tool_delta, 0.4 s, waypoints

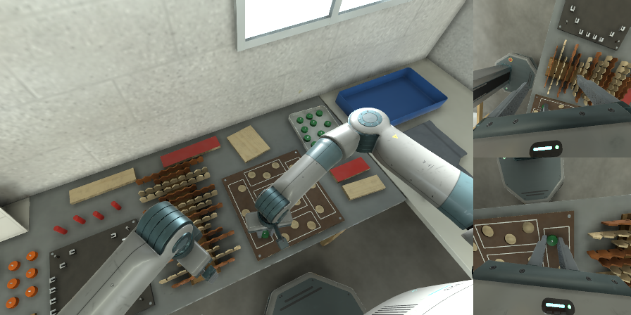R 72 854 232, 0 100 0, -99 0 -17, 28. L -128 662 118, 0 100 0, -76 0 65, 128. Base. Camera 880, -2 85 53, 100 3 0

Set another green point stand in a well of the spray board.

R500500496500500500514 L500500500 B500500500
